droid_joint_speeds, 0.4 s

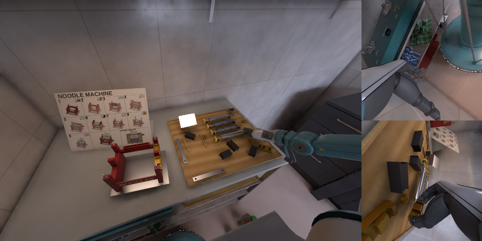R joints 65 94 -102 100 -106 -14 129, 440 -529 858, 62 -40 -68, 59 81 6, 48, tips 15 15 124, 21 76 125, 4 80 126. L joints -55 20 0 109 0 -35 1, 25 336 610, -38 27 -89, -88 21 43, 96, tips 15 12 123, 21 -106 124, 4 -106 125. Torso joints 302. Base. Head -17 43. Camera 149 -24 1362, 69 -22 -69, -30 -95 0

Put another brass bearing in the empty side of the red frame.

[-1.82, -0.15, 2.29, 0.14, 0.67, 0.88, 0.02, 0.66, 0.000, 0.000, 0.000, 0.000, 0.000, 0.000, 0.000, 0.000, 0.000, 0.01, 0.00, 0.00, -0.01, 0.00, 0.00, 0.00, 0.00, 0.000, 0.000, 0.000, 0.000, 0.000, 0.000, 0.000, 0.000, 0.000, 0.003, 0.000, 0.000, 0.000, 0.00, 0.00]
